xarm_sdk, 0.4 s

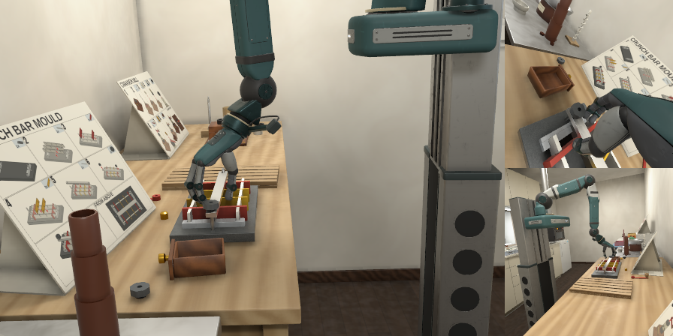R 430 257 81, 0 0 -100, 84 54 0, 40, tips 15 19 124, 23 73 125, 6 75 125. Base. Camera 183 1248 412, 16 -95 -26, -99 -15 -5
arm.set_servo_cartesian([429.8, 257.3, 81.1, 180.0, 0.0, 123.0])
arm.set_gripper_position(350)
arm.move_thumb(15.1, 19.0, 124.2)
arm.move_index(23.4, 72.6, 125.2)
arm.move_middle(6.2, 74.5, 124.9)
base.move(0.0, 0.0, 0.0)

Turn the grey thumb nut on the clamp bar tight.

arm.set_servo_cartesian([429.4, 258.9, 110.0, 180.0, 0.0, 123.1])
arm.set_gripper_position(344)
arm.move_thumb(15.3, 19.8, 124.3)
arm.move_index(24.3, 71.6, 125.2)
arm.move_middle(6.2, 74.6, 124.9)
base.move(0.1, 0.0, 0.0)
